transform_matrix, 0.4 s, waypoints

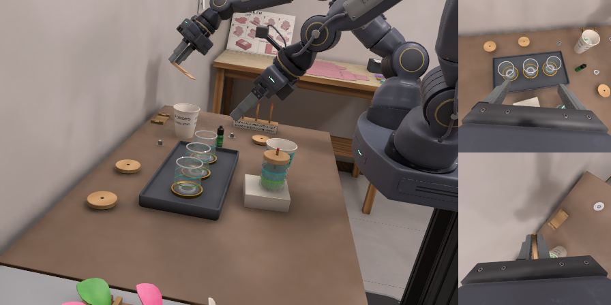R 746 -169 198, 53 34 -78, -58 -53 -62, 11. L 481 226 199, 57 -13 -81, -22 -98 0, 99. Base. Camera 420 1112 462, 9 -92 -39, -98 -14 12
right matrix: 0.624 -0.578 0.526 0.746 -0.777 -0.533 0.335 -0.169 0.087 -0.618 -0.782 0.198; gripper: 0.011
left matrix: 0.794 -0.221 0.567 0.481 -0.178 -0.975 -0.132 0.226 0.582 0.004 -0.813 0.199; gripper: 0.099
base: 0.000 0.000 0.000

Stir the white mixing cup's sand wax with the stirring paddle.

right matrix: 0.852 -0.024 0.524 0.725 -0.390 -0.697 0.602 -0.137 0.351 -0.716 -0.603 0.236; gripper: 0.000
left matrix: 0.726 -0.237 0.646 0.521 -0.173 -0.971 -0.163 0.138 0.666 0.006 -0.746 0.174
